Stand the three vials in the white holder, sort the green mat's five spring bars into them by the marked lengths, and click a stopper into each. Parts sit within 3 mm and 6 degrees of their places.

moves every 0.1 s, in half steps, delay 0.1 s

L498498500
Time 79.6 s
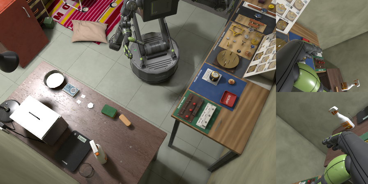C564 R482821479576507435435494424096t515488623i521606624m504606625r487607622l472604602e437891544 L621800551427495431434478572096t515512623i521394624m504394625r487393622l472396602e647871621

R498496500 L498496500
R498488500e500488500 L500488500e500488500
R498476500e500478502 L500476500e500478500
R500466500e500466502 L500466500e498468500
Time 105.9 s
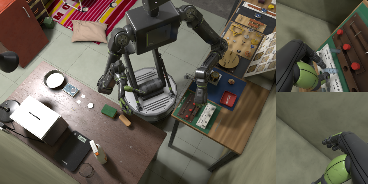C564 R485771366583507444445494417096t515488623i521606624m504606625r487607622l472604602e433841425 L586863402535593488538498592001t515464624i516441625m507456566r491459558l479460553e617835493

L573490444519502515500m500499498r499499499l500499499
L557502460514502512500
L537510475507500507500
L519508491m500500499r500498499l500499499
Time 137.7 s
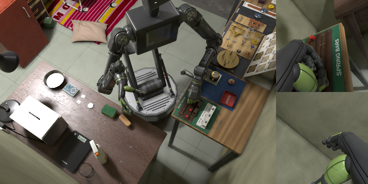C564 R485771366583507444445494417096t515488623i521606624m504606625r487607622l472604602e433841425 L568881417490599489520513597000t518461606i519446608m506457574r490460566l479461560e614845513

Lt500501500i500501499
Lt500499499i500503498m500500499r500500499l500500499
Lt501497498i501505497m500500497r500500497l500500497
L500496503t500497498i500504498l501500497
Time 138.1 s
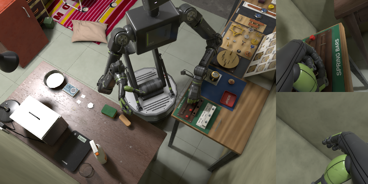C564 R485771366583507444445494417096t515488623i521606624m504606625r487607622l472604602e433841425 L568881417490599489520513597000t518460606i519449608m506457574r490460566l479461559e614845513

L500490503i501504498m500500497r500500497
L502482501t500497499i500503498m500500497r500500497l501499498
L508474499m500500497l500500498
L514474498m500500497r500499498l500500498
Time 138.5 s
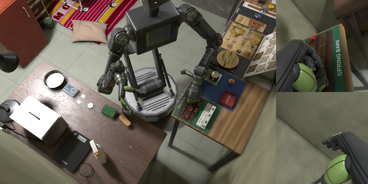C564 R485771366583507444445494417096t515488623i521606624m504606625r487607622l472604602e433841425 L568879417490599489520513597000t518460606i519449608m507457570r490460562l479460556e615844512

L508482499m500500497r500499498l500499498
hold
hold
hold
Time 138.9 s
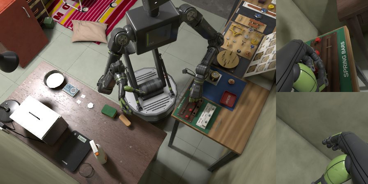C564 R485771366583507444445494417096t515488623i521606624m504606625r487607622l472604602e433841425 L570876417490599489520513597000t518460606i519449608m507456567r490459560l479459554e616843512

L506488499501496508500
L512478496502494518500
L521472495501492527500
L526472494502490533500
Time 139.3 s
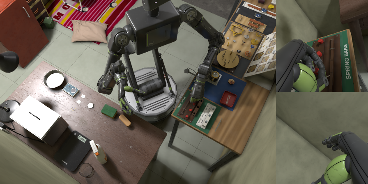C564 R485771366583507444445494417096t515488623i521606624m504606625r487607622l472604602e433841425 L572872416479597489515514598000t518460606i519449608m507456567r490459560l479459554e618841513

L531476490502488536500
L534478487502488536500
L538484485500488534500
L540490484500488534500
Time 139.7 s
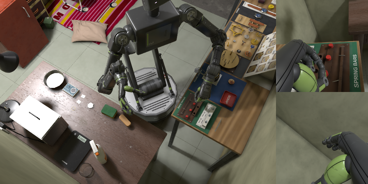C564 R485771366583507444445494417096t515488623i521606624m504606625r487607622l472604602e433841425 L578867413455589488503515599000t518460606i519449608m507456567r490459560l479459554e620839516

L541494483502488536500
L541496483501488537500
L540496484499488536500
L541494483500488534500
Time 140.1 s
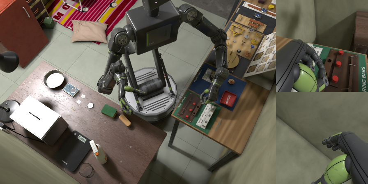C564 R485771366583507444445494417096t515488623i521606624m504606625r487607622l472604602e433841425 L586866409437576484492514599000t518460606i519449608m507456567r490459560l479459554e620839516

L540494481502488536500
L539496483502488536500
L540498484500488534500
L539496483500488534500
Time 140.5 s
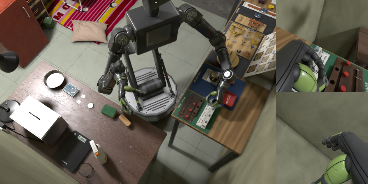C564 R485771366583507444445494417096t515488623i521606624m504606625r487607622l472604602e433841425 L595864404419554477479509597000t518460606i519449608m507456567r490459560l479459554e617842513

L537498482502490536500
L535502481502490533500
L527510479501490527500
L515516481501494520500
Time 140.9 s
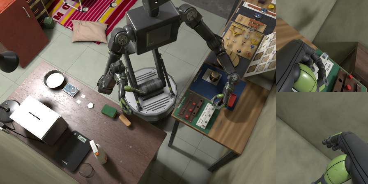C564 R485771366583507444445494417096t515488623i521606624m504606625r487607622l472604602e433841425 L602864400411536472471502596000t518460606i519449608m507456567r490459560l479459554e614844509

L505512489502496511500
L500502497500498503500
hold
hold
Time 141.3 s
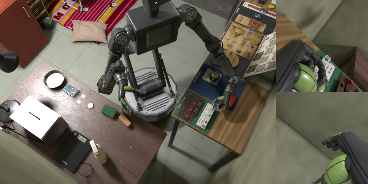C564 R485771366583507444445494417096t515488623i521606624m504606625r487607622l472604602e433841425 L603866398409529470469500595000t518460606i519449608m507456567r490459560l479459554e611846505

L502504501
L502510501
L502512501497500500500
L502512501
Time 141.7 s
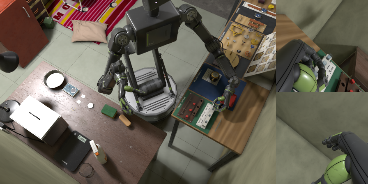C564 R485771366583507444445494417096t515488623i521606624m504606625r487607622l472604602e433841425 L603868398409529470469501595000t518460606i519449608m507456567r490459560l479459554e610846504

hold
Lt500498499i500502498
Lt500499500i500501500
Lt500501500i500499500
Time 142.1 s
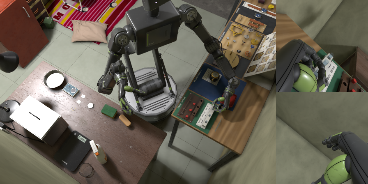C564 R485771366583507444445494417096t515488623i521606624m504606625r487607622l472604602e433841425 L603869398409529470469501595000t518460606i519449608m507456567r490459560l479459554e610847504

Lt500504500i500497500
Lt500506500i499494500
Lt500506500i499490500m500500502r500500502l500501502
Lm500500505r500502503l500501504
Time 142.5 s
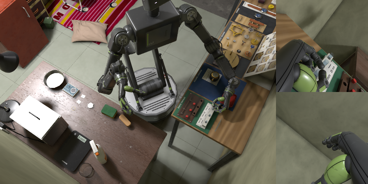C564 R485771366583507444445494417096t515488623i521606624m504606625r487607622l472604602e433841425 L603869398409529470469501595000t518464606i519445608m507457567r490459560l479459554e610847504

Lr500502503l500501504
Li500499500m500500505r500501503l500501504
Ll500500502
Lr500500502
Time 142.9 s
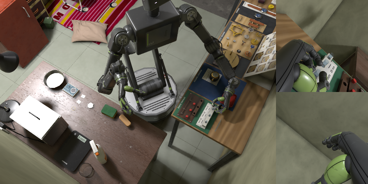C564 R485771366583507444445494417096t515488623i521606624m504606625r487607622l472604602e433841425 L603869398409529470469501595004t518467606i518439608m507457573r490461564l478461559e610847504

Lm500500501r500499502l501500501
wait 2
L494480505499502494500t500499499i500502499
L486466510498506489500t500496498i500504498m500500498r500500498l500500498
L479472512495512479500t500499500i500501500m499500500r499500500l500500499
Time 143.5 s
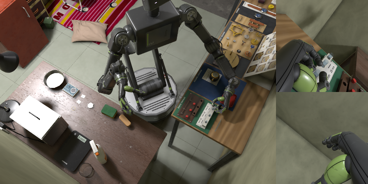C564 R485771366583507444445494417096t515488623i521606624m504606625r487607622l472604602e433841425 L603868398409530470469501595004t517467606i518439608m507457574r490460566l479461560e610846505

L476486513492516473500t500497499i500502499m500500499r500500499l500500499
L475494514493518468500t501496499i501504499m500500497r500500497l500500497
L474498516494518467500t500501500i500501500m500500501r500500501l500500501
L472498515493518468500t500499500i500502500m500500501r500499500l501500500
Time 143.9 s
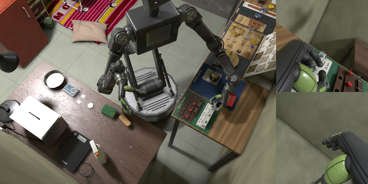C564 R485771366583507444445494417096t515488623i521606624m504606625r487607622l472604602e433841425 L598865401415549479482511598000t518463604i519443606m507457571r490460563l479461557e614844508

L471500517493520468500t499502502i499498502r500500502l500500502
L471500517493520468500m500499502r500500501l500500501
L471500517493520468500t500501501i500498501
L472500515491518467500i500499500
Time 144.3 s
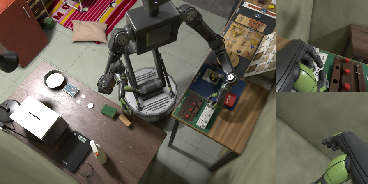C564 R485771366583507444445494417096t515488623i521606624m504606625r487607622l472604602e433841425 L593866404425565486497518598000t517464606i518442608m506457573r490460565l479461559e615842508

L472500515491518467500e517484504
L470502515493518468500e516484501
L471504517494518467500e510488500
L469508517494518467500
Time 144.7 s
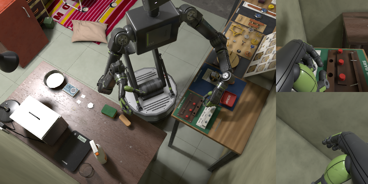C564 R485771366583507444445494417096t515488623i521606624m504606625r487607622l472604602e433841425 L587868407442581491515522596001t518464606i518441608m506456574r490460566l479461559e619840510

L469510517493520468500
L469514517493520468500
L469516517493518468500
L467520519493518468500
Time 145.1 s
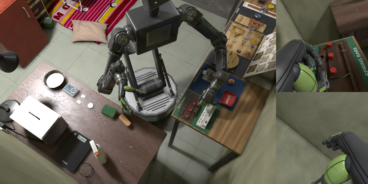C564 R485771366583507444445494417096t515488623i521606624m504606625r487607622l472604602e433841425 L581871411462592494534520592001t518465606i518441608m506456574r490460566l479461559e619838509

L469522517492518470500
L474518513494516474500
L480514511495512482500
L490506508497506490500
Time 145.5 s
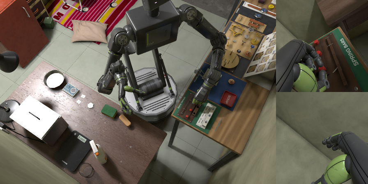C564 R485771366583507444445494417096t515488623i521606624m504606625r487607622l472604602e433841425 L575876414484598493550514585001t518465606i518441608m506456574r490460566l479461559e619839509

L497502505
hold
hold
L493506507500502497500
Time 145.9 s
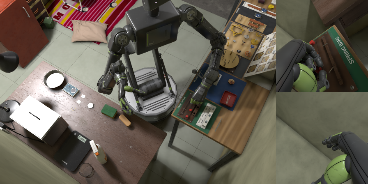C564 R485771366583507444445494417096t515488623i521606624m504606625r487607622l472604602e433841425 L575877415487599492552514584001t518465606i518441608m506456574r490460566l479461559e619839509

L486516512499506494500
L486520512
L493516507500502497500
L497510505
